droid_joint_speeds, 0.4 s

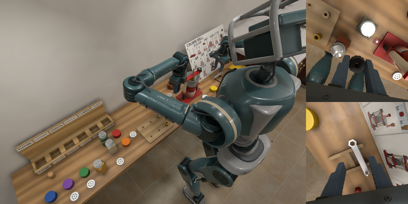R joints 72 78 -85 106 -97 79 -48, 397 -403 94, 0 0 -100, 98 -22 0, 43. L joints 97 24 -96 111 -85 85 102, 379 41 190, 0 1 -100, 27 -96 -1, 27. Torso joints 413. Base. Camera -94 574 905, 52 -39 -76, -64 -77 -4

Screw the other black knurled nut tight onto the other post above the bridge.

[-0.06, 0.02, -0.03, -0.10, 0.00, -0.09, -0.50, 0.61, 0.13, -0.59, 0.11, -0.57, 0.20, 0.10, 0.02, 0.84, 0.000, 0.000, 0.000, 0.000]
